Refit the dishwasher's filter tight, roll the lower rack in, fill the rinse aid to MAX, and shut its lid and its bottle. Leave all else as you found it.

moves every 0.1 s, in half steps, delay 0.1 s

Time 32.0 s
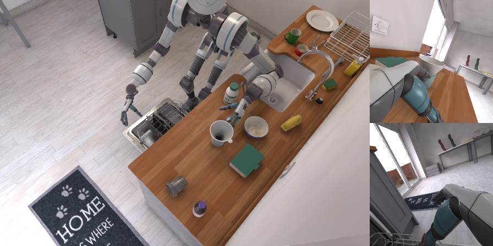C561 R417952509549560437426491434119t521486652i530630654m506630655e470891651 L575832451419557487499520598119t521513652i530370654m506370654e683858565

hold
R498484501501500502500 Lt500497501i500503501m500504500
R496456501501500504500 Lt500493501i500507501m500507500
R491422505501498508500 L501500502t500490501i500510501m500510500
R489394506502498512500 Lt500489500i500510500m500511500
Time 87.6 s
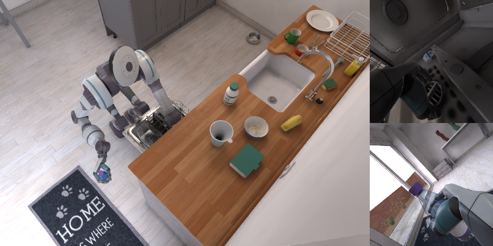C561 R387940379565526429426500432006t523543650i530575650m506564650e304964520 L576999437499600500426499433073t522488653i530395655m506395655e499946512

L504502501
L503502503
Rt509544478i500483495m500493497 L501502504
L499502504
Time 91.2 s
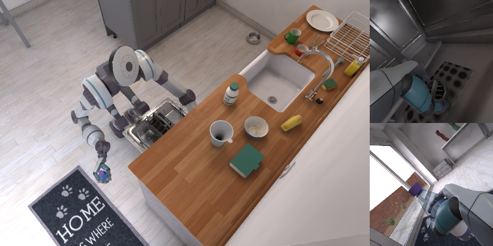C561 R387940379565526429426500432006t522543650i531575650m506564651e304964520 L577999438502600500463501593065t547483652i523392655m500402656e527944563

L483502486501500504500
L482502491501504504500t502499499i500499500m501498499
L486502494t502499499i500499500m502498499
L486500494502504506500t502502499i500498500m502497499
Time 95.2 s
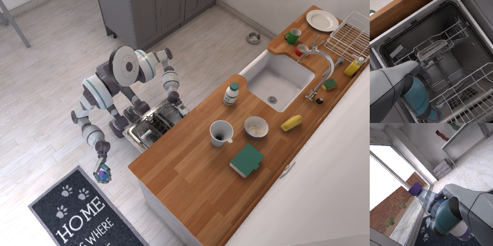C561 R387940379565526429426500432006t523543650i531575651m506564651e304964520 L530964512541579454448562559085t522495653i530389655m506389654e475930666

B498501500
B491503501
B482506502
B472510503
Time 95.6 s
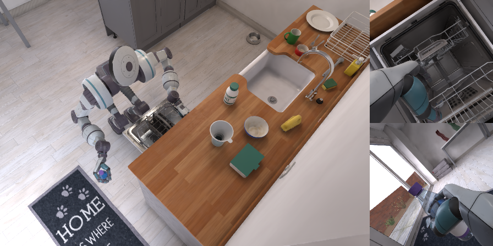C561 R387941380565526429426500432006t523543650i531575651m506564651e304964521 L529964514541579454448561559085t522495653i530389655m506389654e474930668

B462514504
B454517505
B447519506
B441520506
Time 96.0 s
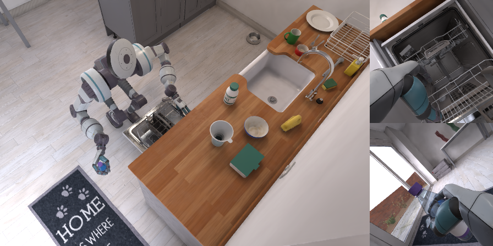C561 R382941397566526430427500431006t523543650i531575651m506564651e298964535 L523964532541579454447562559085t522495653i530389655m506389654e467930683

B437522507
B434523507
B433524508
B433523507
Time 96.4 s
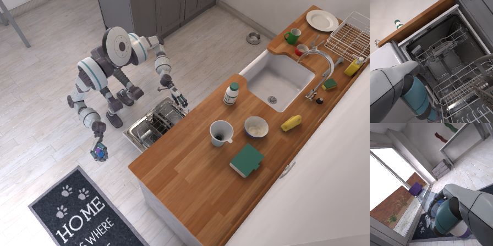C561 R374940423568526431429500430006t523543650i531575651m506564651e288964558 L513964561542579455446562558085t522495653i530389655m506389654e454930710

B435523507
B438522507
B442520507
B448518506
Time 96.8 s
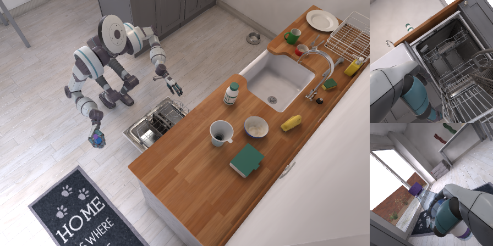C561 R366940449569526432430500429006t523543650i531575651m506564651e277964583 L502964590543579456445562556085t522495653i530389655m506389654e439930738

B455516505
L500500500501500502500 B464513504
B473510503
L501502497 B482506502
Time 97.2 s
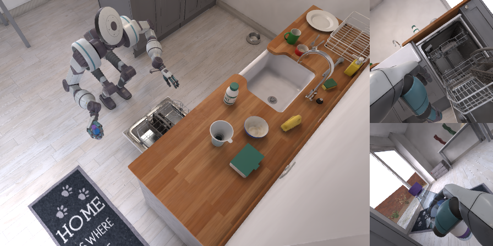C561 R360940466570526433431500428006t523543650i531575651m506564651e269964600 L494964609543579456444561556085t522495653i530389655m506389654e429930758

L501502497
hold
hold
hold
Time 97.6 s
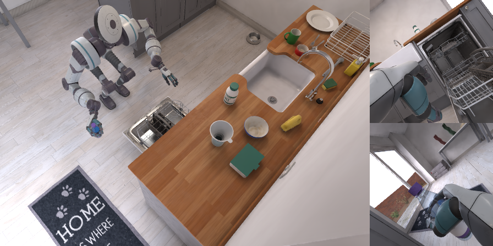C561 R359941469570526434431500427006t523543650i531575651m506564651e267964604 L492964612543579457444561556085t522495653i530389655m506389654e427930762

hold
hold
hold
L487506479t500497500i500503500m500503500
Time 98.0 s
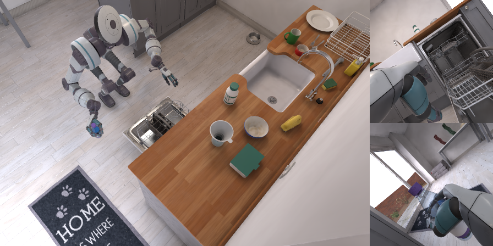C561 R360940469570526434431500427006t523543650i531575651m506564651e267964604 L492964612543579457444561556085t522495653i530389655m506389654e427930762

L473514456t500496500i500505500m500505500
L457520432t500496500i500505500m500505500
L448526416t500496500i500505500m500505500e485586425
L443526407500498500500t500496500i500505500m500505500e478592412
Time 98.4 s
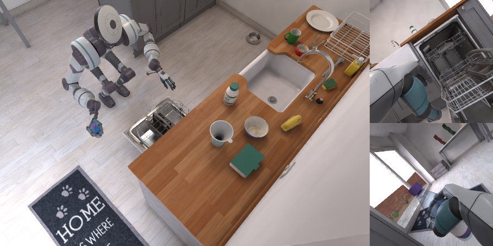C561 R360940469570526433431500428006t523543650i531575651m506564651e267964604 L486967602544579457444561555077t522491653i529394655m506394654e425939755

L443528407t500496500i500505500m500505500e471588409
L451536411t500496500i500505500m500505500e468578412
L463544417t500496500i500505500m500505500e470564417
L485548433t500496500i500505500m500505500e477546434
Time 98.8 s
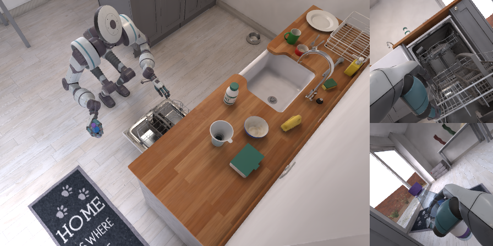C561 R359941469570526433431500428006t523543650i531575651m506564651e267964604 L475974583544579458443561555066t522487653i529400655m506401654e419957736

L502550453t500496500i500505500m500505500e487530454
L515554468t499496500i500505500m500505500e496520468
L523552474t499496500i500505500m500505500e500516473
L523544480t500496500i500505500m500505500e501512477
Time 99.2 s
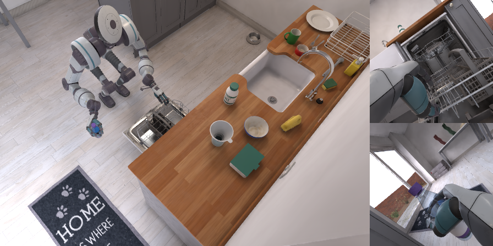C561 R359940469570526434431500427006t523543650i531575651m506564651e267964604 L476985574544579458443561555055t521482653i529407655m506407654e415965725

L517532486t500495500i500505500m500505500e501508483
L508518493t500495500i500505500m500505500e499504492
L505506496t500495500i500505500m500505500e501502496
L510500493t500495500i500505500m500505500e508502493
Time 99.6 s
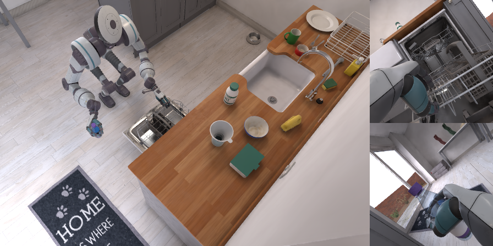C561 R359940469570526434431500427006t523543650i531575651m506564651e267964604 L479991571544579457443561555043t521476653i529413655m506413654e415967721

L518500484t500495500i500505500m500505500e520504483
L530500469t500495500i501505500m500505500e532508469
L545498456t500495500i501505500m500505500e543512457
L562498443t500495500i500505500m500505500e556514440
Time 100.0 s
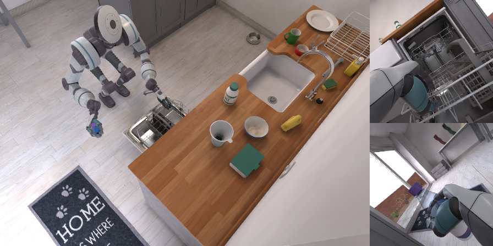C561 R359940469570526434431500427006t523543650i531575651m506564651e267964604 L485991565544579457443561555030t522470654i530420655m506420654e421969715

L572500431t500499500i500505500m500505500e565514429
L583496419i500505500m500505500e572510416
L587496416i500505500m500505500e573506412
L588494413i500505500m500505500e571500408
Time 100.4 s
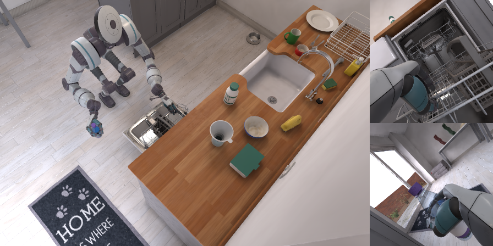C561 R360940469570526433431500428006t523543650i531575651m506564651e267964604 L499991552544579457443561555027t521473654i530426655m506426655e431971703

L590496413i500505500m500505500e571496406
L591496410i500506500m500505500e568490405
L591496410i500506500m500505500e565486402
L594496411t501492499i500501499m500500499e561482401
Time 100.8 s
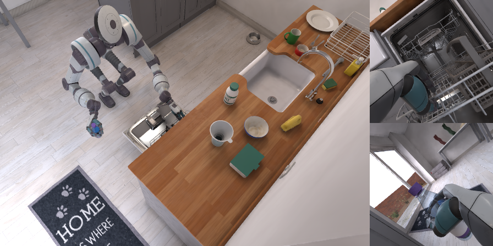C561 R360940469570526433431500428006t523543650i531575651m506564651e267964604 L518992533544579457443561555021t520473654i530432655m506432655e445971683

L592496412t501487498i500503498m500500499e556476400
L591496410t502481496i499506497m500502498e554470399
L592494412t502479495i499508496m500504498e551464396
L588492415e547460397
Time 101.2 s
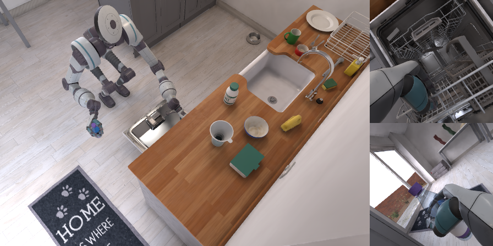C561 R360941469570526433431500428006t523543650i531575651m506564651e267964604 L537993514544579457443561555009t521465652i529438652m506434653e457966662

L583490419t501486497i500504499m500503499e543456398
L577490425t501488497e538454402
L572488429i500503500m500502500e530450404
L563488436t501487497i500504499m500503500e526450410
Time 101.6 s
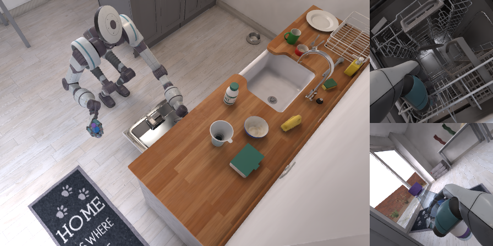C561 R360941469570526433431500428006t523543650i531575651m506564651e267964604 L555993498544579457443561555000t522459652i529442651m506438652e465958640

L556488444i500504499m500503500e519450416
L549490455t502486496i500505499m500503500
L542490461t502485496m500503500
L534490468i500506499
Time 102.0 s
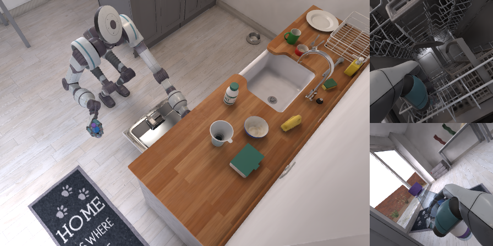C561 R360941469570526433431500428006t523543650i531575651m506564651e267964604 L566993487544579457443561555000t522458652i529444652m506441652e468947622

L527490473t501484496i500506498m500502500
L521490479t502483495i499507497m500502499
L515492483500500500500t501483495i499506497m500502500
L509492489
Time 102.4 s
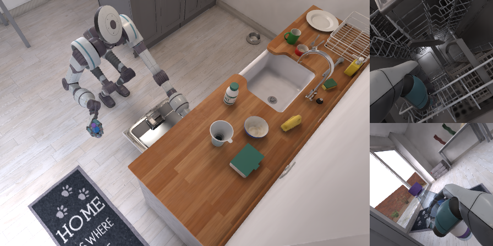C561 R360941469570526434431500428006t523543650i531575651m506564651e267964604 L572993481544579457443561555000t521459653i529445652m506444652e469940610

hold
Li500504498
L503490497t502482494
Lt502483494
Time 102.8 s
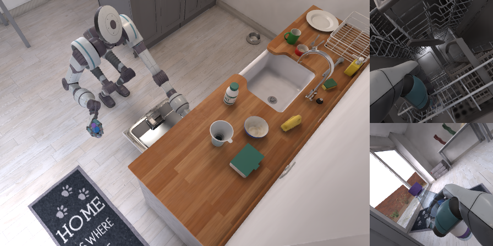C561 R360941469570526434431500427006t523543650i531575651m506564651e267964604 L572993481544579457443562555000t520460653i529446652m506445652e468938607

L501490497t502489496i501496501m500493501
L499490498t501501499i501480503m500481502
L498492501t501508501i502474504m500475503
L494492502t501508501i500475502m500480502
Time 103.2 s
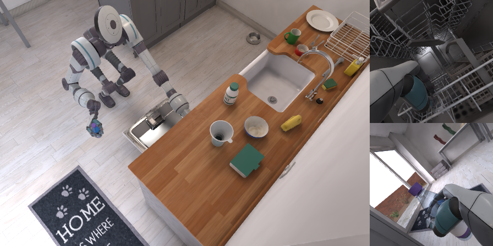C561 R360941469570526434431500427006t523543650i531575651m506564651e267964604 L572992481544578457443562554010t520463653i530434654m506432653e468938608

L494498506t501505500m500488500
Lm500495500
L495500506t501500500i500499500
L492492509t500499500
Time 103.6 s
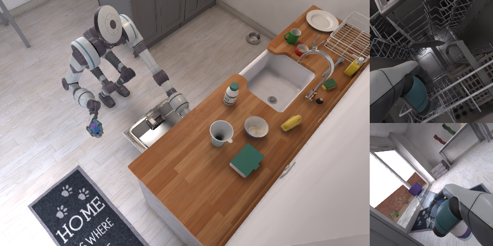C561 R359941469570526434431500427006t523543650i531575651m506564651e267964604 L571991481544579457443562555034t521470653i530415655m506416654e469939610

L490482514t500498500i500501500
L486474517
Rt509544478i498483495m501490495 L478462522
L471456528500502500500
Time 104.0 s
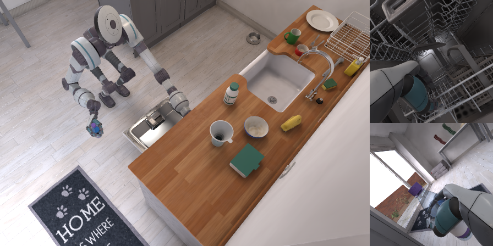C561 R359941469570526434431500427006t523543650i531575651m506564651e267964604 L569987484544579457443561555032t521469653i530416655m506416655e471942616

L462470533498514501500e534514588
L451492539496528499500e548504604
L433508553498538501500e562490629
L412512566501544502500e570472641
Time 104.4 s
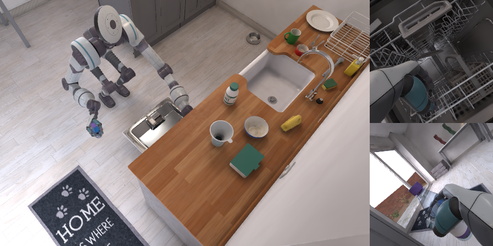C561 R359941469570526434431500427006t523543650i530575650m507564651e266964604 L559982491539578451451563560032t521468653i530416655m506416655e477946634

L399510572504542505500e571456639
L395512573508534506500e565448624
L393514572514526506500
L393512572517520507500
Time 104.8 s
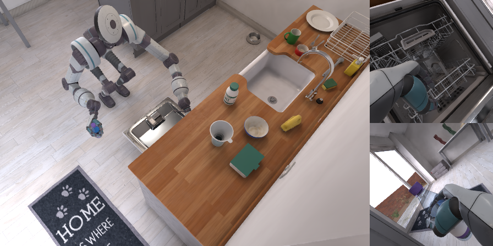C561 R359941469570526434431500427006t523543650i530575650m507564651e266964604 L538984505526581447467559573032t521468653i530416655m506416655e489940660

L392510570519512507500
L392512568521506506500
L389512567521502506500e506486557
L392510568520498504500e497494551
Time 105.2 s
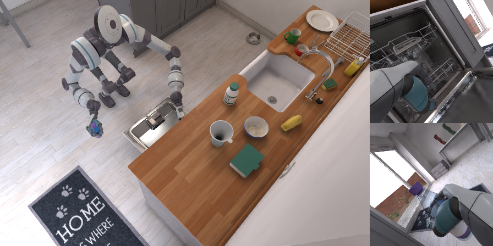C561 R359940469570526434431500427006t523543650i530575650m507564651e266964604 L515987520519588456470548583032t521468653i530416655m506416655e493935677

L392512570518494503500e486506549
L392512568516492503500e477518545
L392514570511490503500e468526544
L392514570509490501500e460532544
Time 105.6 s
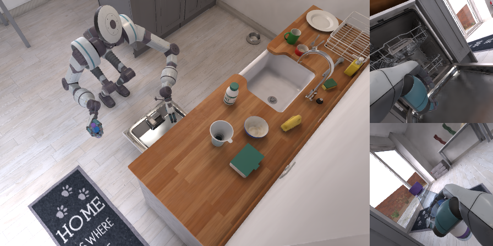C561 R359941469570526434431500427006t523543650i530575650m507564651e266964604 L492989535519593468465537586032t521468653i530416655m506416655e490937688

L393514572504490499500e453534549
L393516572499492498500e446536555
L393518574493492498500e438536564
L395520573489494497500e428534571
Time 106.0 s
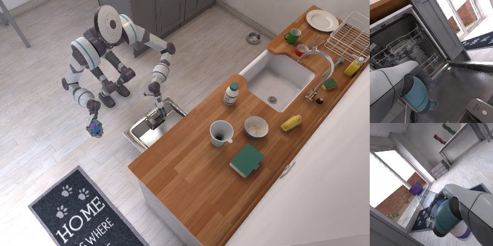C561 R359941469570526434431500427006t523543650i530575650m507564651e266964604 L470992551521593470460536584032t521468653i530416655m506416655e481944699

L399520572482496497500e423528581
L405518570480498498500e422520584
L429516554482500497500e437512566
L458510532487500498500
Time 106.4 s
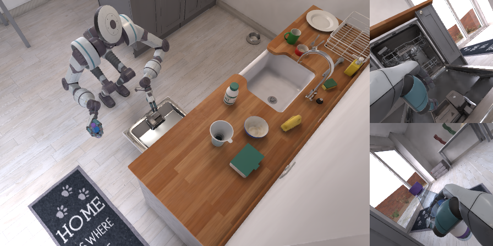C561 R359940469570526434431500427006t523543650i530575650m507564651e266964604 L449995565522589460459546578032t521468653i530416655m506416655e466949715

Rt508544478 L483506512
hold
hold
hold
